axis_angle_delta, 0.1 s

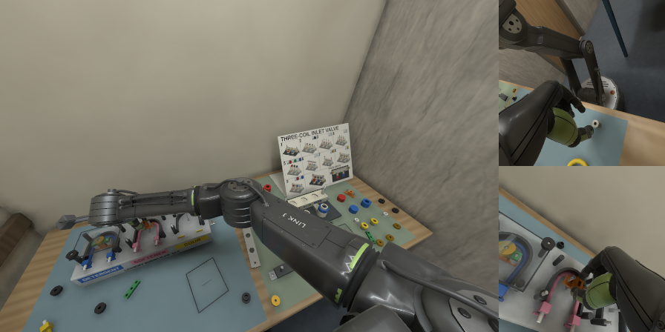R 539 179 957, 0 -1 -100, 100 -6 0, 5, tips 17 33 124, 16 60 125, 6 45 62, -10 43 56, -22 42 51. L 207 437 905, 0 0 -100, 70 71 0, 14, tips 15 -26 125, 15 -67 125, 6 -44 74, -10 -40 66, -21 -39 59. Base. Camera 103 -28 1454, 73 -30 -61, -37 -93 0

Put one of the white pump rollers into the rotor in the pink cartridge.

right position: 0.0 -0.1 -1.1; gripper: 0.0; thumb: 0.1 1.5 -0.5; index: 0.2 -1.4 -0.5; middle: 0.0 0.0 0.0; ring: 0.0 0.0 0.0; little: 0.0 0.0 0.0
left position: 0.2 0.0 -1.8; gripper: 1.4; thumb: 0.0 -0.1 -0.1; index: 0.0 0.0 0.0; middle: 0.0 0.0 0.0; ring: 0.0 0.0 -0.1; little: 0.0 0.1 0.0
base: 0.0 0.0 0.0
